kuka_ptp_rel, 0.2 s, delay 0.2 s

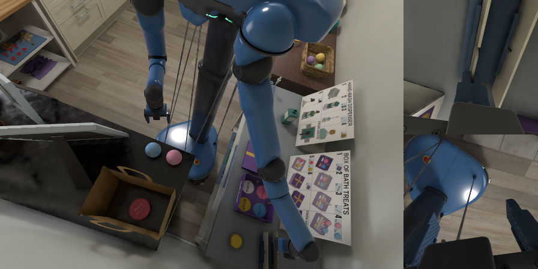R joints -43 -23 135 0 -112 0, 226 -79 135, 0 0 -100, 68 -73 0, 94. L joints 67 43 34 0 -78 -37, 302 750 58, -1 0 -100, 50 -87 0, 2. Torso joints 719. Base. Camera 530 325 1003, -41 -19 -90, -62 77 12

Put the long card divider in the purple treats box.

R: PTP_REL {A1 0.03, A2 -0.05, A3 0.03, A4 0.01, A5 0.03, A6 -0.03}
L: PTP_REL {A1 0.00, A2 -1.42, A3 4.97, A4 0.00, A5 -3.53, A6 -0.02}
L: GRIP(3.4)
